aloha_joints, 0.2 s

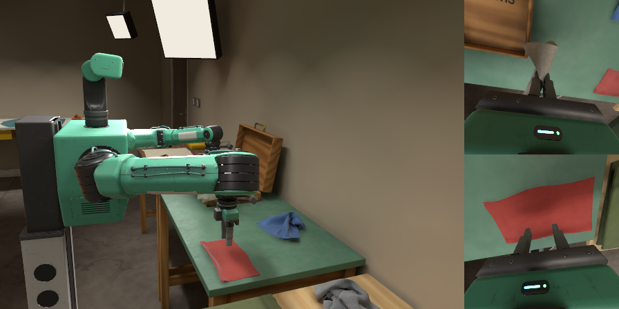R joints 103 39 -117 121 -91 69 -102, 470 -153 77, 0 0 -100, 3 -100 0, 44. L joints 75 55 -68 116 86 -102 62, 518 271 165, -1 -1 -100, 7 -100 1, 7. Torso joints 648. Base. Camera 150 -1209 648, 29 93 -24, 96 -29 3
[1.307, 0.968, -1.193, 2.017, 1.508, -1.773, 1.085, 0.06, 1.794, 0.685, -2.038, 2.116, -1.594, 1.208, -1.777, 0.40, 0.648, 0.000, 0.000, 0.000]

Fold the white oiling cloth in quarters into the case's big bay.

[1.306, 0.993, -1.186, 1.953, 1.497, -1.771, 0.997, 0.05, 1.794, 0.685, -2.038, 2.116, -1.594, 1.208, -1.777, 0.40, 0.648, 0.000, 0.000, 0.000]
